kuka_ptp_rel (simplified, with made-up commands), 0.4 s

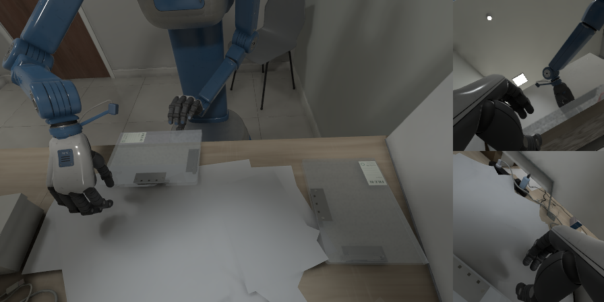R joints 44 38 -51 101 35 -77 42, 767 -193 808, -9 -1 -100, 99 11 -9, 39, tips 21 36 176, 30 97 178, 6 97 177, -18 98 173, -39 101 155. L joints -26 3 -34 93 14 59 -31, 449 -50 758, 99 -15 -8, -8 1 -100, 46, tips 21 -33 176, 30 -100 178, 6 -100 178, -18 -101 173, -39 -104 155. Torso joints 370. Camera 1087 177 1358, -64 -4 -77, 0 100 -5

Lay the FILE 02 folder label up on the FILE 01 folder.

R: PTP_REL {A1 0.06, A2 -0.03, A3 0.02, A4 0.00, A5 0.04, A6 -0.08, A7 -0.01}
R: GRIP(39.9)
L: PTP_REL {A1 0.33, A2 -0.07, A3 0.17, A4 0.09, A5 0.10, A6 -0.44, A7 0.09}
L: GRIP(45.7)
